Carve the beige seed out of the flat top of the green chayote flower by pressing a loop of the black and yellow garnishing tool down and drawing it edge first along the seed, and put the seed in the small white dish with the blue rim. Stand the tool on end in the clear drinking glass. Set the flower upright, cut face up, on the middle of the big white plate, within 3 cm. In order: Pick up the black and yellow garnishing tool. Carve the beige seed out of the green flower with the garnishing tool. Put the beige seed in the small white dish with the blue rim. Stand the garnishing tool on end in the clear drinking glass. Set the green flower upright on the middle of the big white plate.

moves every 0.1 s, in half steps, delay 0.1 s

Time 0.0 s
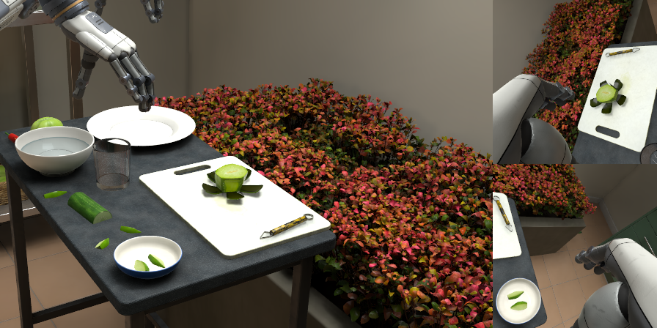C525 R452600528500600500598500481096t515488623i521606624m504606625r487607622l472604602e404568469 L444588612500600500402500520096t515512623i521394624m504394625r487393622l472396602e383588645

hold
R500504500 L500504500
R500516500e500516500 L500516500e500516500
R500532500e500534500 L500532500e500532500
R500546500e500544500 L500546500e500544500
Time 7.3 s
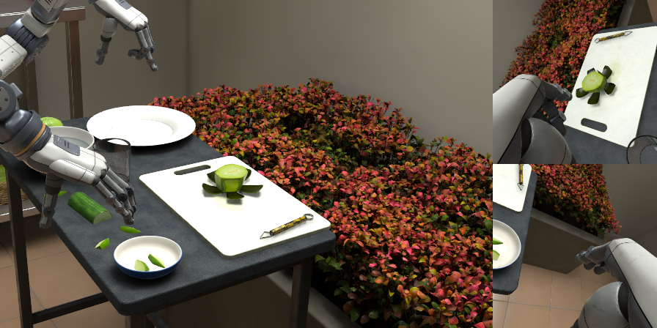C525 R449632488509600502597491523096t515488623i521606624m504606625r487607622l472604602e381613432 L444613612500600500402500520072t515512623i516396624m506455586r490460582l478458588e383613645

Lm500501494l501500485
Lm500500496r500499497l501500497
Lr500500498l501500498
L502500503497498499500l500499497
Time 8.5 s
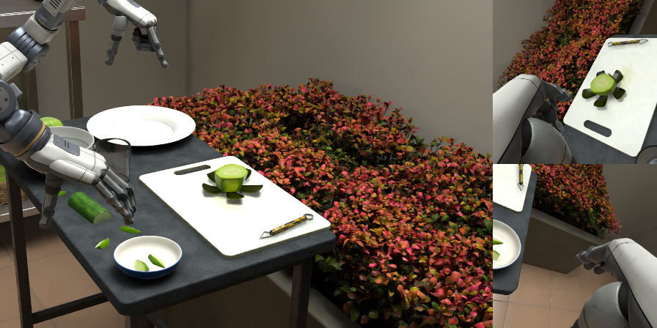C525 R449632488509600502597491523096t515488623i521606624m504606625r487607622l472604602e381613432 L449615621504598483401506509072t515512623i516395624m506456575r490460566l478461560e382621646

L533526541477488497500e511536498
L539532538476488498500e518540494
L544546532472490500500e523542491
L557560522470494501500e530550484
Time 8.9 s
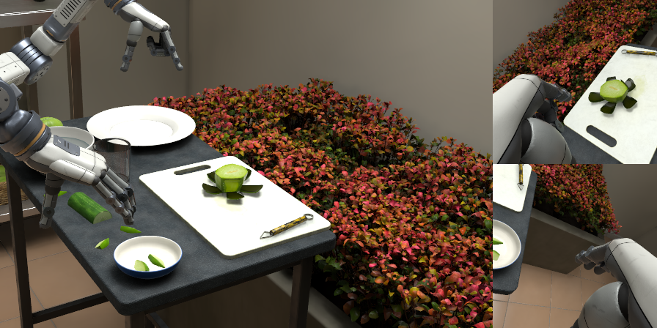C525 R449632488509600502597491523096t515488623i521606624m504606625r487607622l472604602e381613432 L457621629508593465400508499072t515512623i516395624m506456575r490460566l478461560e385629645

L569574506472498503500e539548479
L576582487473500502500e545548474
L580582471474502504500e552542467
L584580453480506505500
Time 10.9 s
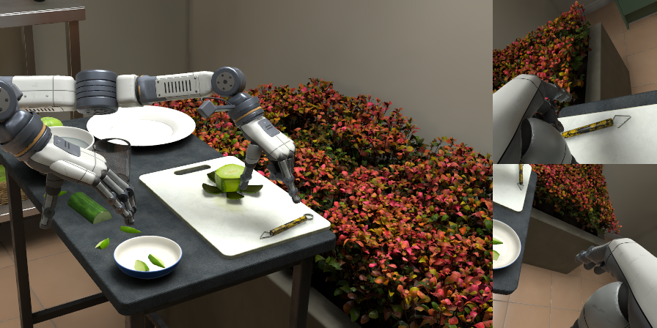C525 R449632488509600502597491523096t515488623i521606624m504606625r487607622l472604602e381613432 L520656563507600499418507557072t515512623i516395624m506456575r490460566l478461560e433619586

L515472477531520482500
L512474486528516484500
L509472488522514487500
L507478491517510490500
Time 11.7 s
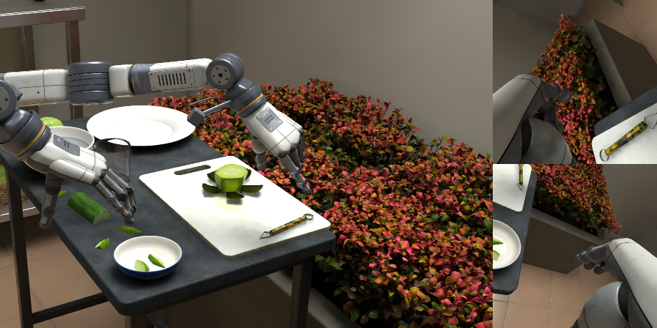C525 R449632488509600502597491523096t515488623i521606624m504606625r487607622l472604602e381613432 L524647558527593526430500572072t515512623i516395624m506456575r490460566l478461560e432613576

hold
hold
L500520500t500494502i499506502
L500542500t500488501i499511501
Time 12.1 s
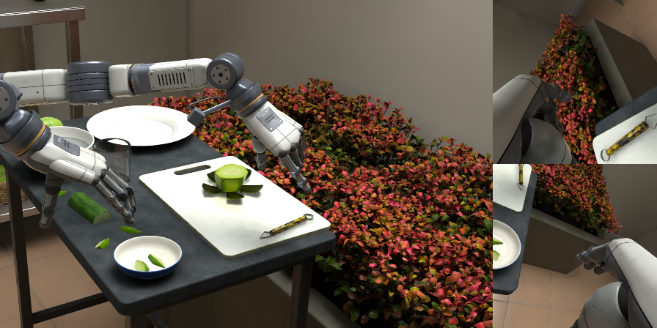C525 R449632488509600502597491523096t515488623i521606624m504606625r487607622l472604602e381613432 L524647558527593526430500572072t515512623i516395624m506456575r490460566l478461560e433614578

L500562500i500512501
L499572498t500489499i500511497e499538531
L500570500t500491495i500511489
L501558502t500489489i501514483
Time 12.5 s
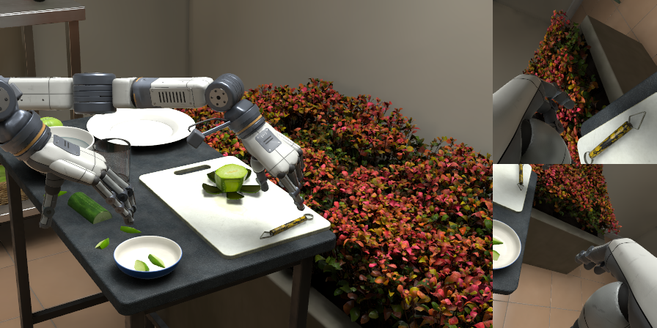C525 R449632488509600502597491523096t515488623i521606624m504606625r487607622l472604602e381614432 L524661558527593527430500572050t515498624i515410624m506456575r490460566l478461560e433622584

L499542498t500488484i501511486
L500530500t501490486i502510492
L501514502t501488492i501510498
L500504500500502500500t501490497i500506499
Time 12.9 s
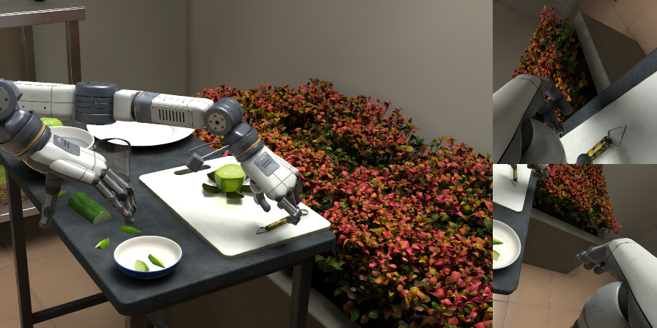C525 R449632488509600502597491523096t515488623i521606624m504606625r487607622l472604602e381614432 L524670558527593526430500572028t516484608i517426608m506456575r490460566l478461560e433626584

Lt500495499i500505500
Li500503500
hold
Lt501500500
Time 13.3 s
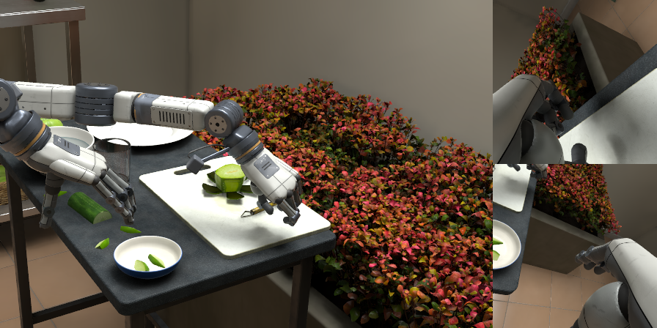C525 R449632488509600502597491523096t515488623i521606624m504606625r487607622l472604602e381614432 L524670558527593526431500572018t516477606i517432608m506456575r490460566l478461560e433626584

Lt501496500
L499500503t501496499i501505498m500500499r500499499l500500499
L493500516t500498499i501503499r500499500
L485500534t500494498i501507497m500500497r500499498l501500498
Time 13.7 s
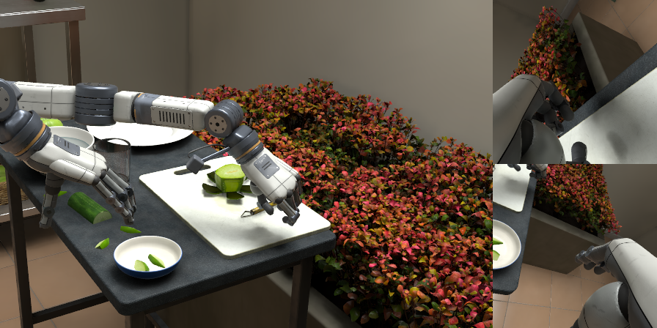C525 R449632488509600502597491523096t515488623i521606624m504606625r487607622l472604602e381614432 L524670558527593526431500572013t517474606i518435607m506456574r490460566l478461559e433627587

L475500552t500500501i499497501m500500501r500500501l501500501
L469502562m500500501
L470502560
L477500548
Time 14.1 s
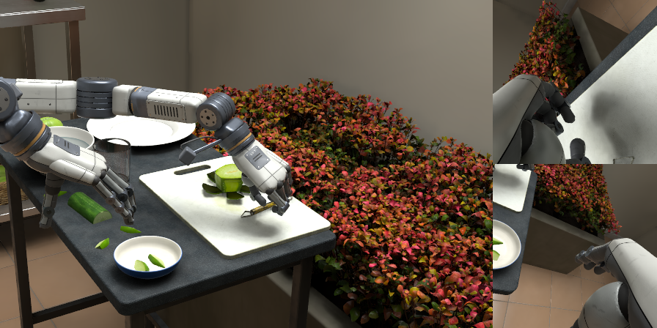C525 R449632488509600502597491523096t515488623i521606624m504606625r487607622l472604602e381614432 L518670570527593526431500572013t517473606i517433608m506457574r490460566l479461560e429629604

L484500535
L487500526
L494500513
L499500505
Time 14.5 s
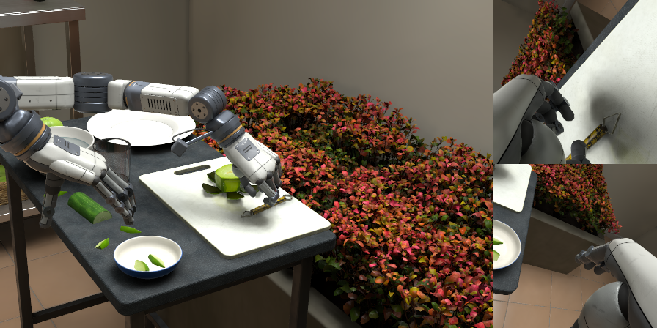C525 R449632488509600502597491523096t515488623i521606624m504606625r487607622l472604602e381614432 L515670578527593526431500572014t517473607i517433608m506456574r490460566l479461560e426629610

hold
hold
L506504506
L512508512
L517512518
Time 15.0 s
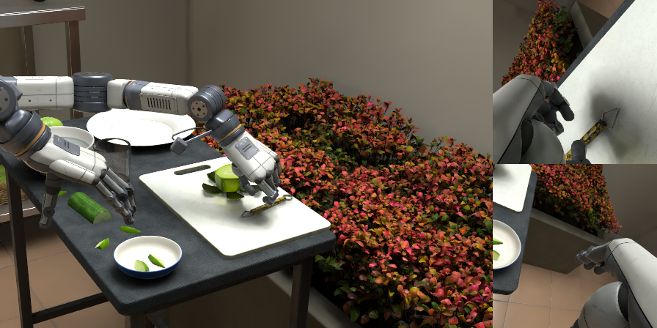C525 R449632488509600502597491523096t515488623i521606624m504606625r487607622l472604602e381614432 L516670579527593526431500572014t517473607i517433608m506456574r490460566l479461560e427629609

L520516523
L518520522
L514524515
L507524508
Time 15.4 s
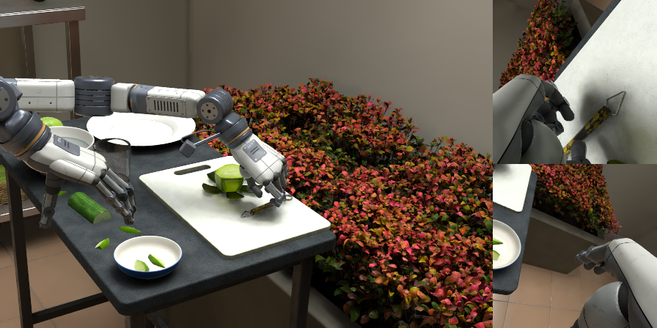C525 R449632488509600502597491523096t515488623i521606624m504606625r487607622l472604602e381614432 L520674583527593526431500572014t517473607i517433608m506456574r490460566l479461560e428631606

L501520502
L501514502
L501510502
L500506500
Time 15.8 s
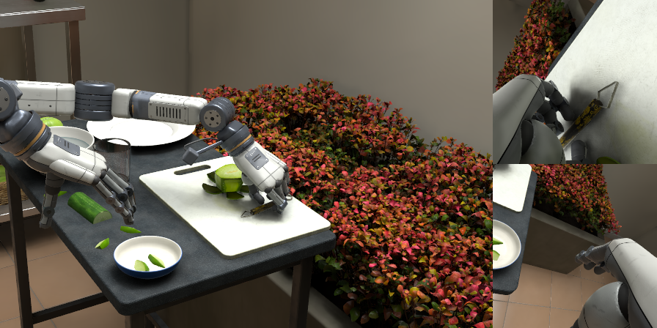C525 R449632488509600502597491523096t515488623i521606624m504606625r487607622l472604602e381614432 L520678584527593526431500572014t517473607i517433607m506456574r490460566l479461560e428632605

Li500500501
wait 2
Lt500495500i500504501
hold
L498506501i500505501
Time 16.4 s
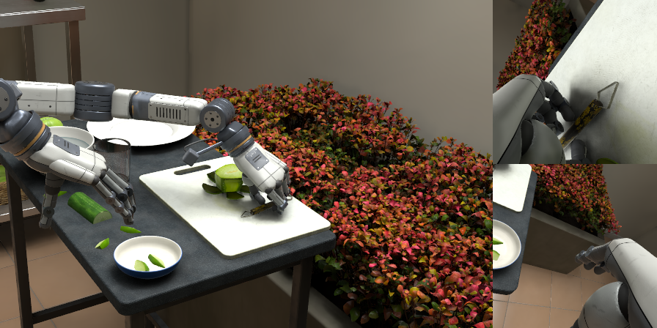C525 R449632488509600502597491523096t515488623i521606624m504606625r487607622l472604602e381614432 L521678584528593526431501572009t517470607i518435608m506457574r490460566l479461560e428632605

Li500505500
Lt500498500i500505500
Lt500502500i501505500
Lt500504500i500504501
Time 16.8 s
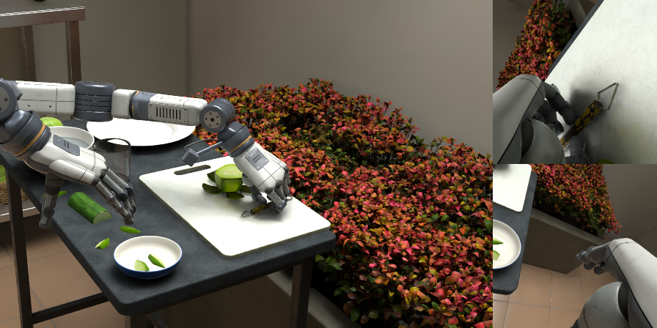C525 R449632488509600502597491523096t515488623i521606624m504606625r487607622l472604602e381614432 L521678583528593526431501572004t517468607i518441607m506457574r490460566l479461560e428632605

Li500504501
Li500504501
Li500505500
Li500505500
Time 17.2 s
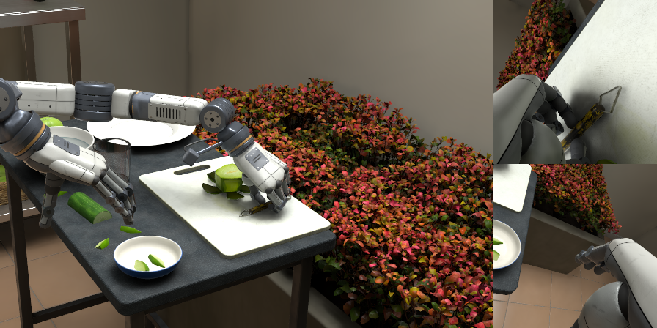C525 R449632488509600502597491523096t515488623i521606624m504606625r487607622l472604602e381614432 L521678583528593526431501572006t517472607i519445608m506457574r490460566l479461560e428632605

Lt500499500i500501500
Lt500496499i500501499m500500499r500500499l500500499
Lt501493498i501503498m500500497r500500497l500500497
Lt501493497i501505497
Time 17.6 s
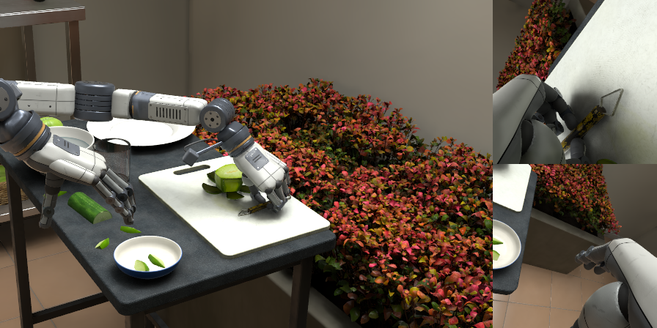C525 R449632488509600502597491523096t515488623i521606624m504606625r487607622l472604602e381614432 L520678584527593526431501572003t517469606i519446607m506456573r490460565l479461559e428632605

Lt501496498i501505498m500500497r500500497
Lt500497498m500500497r500500497l501500497
Lm500500497
Lm500500497r500500497
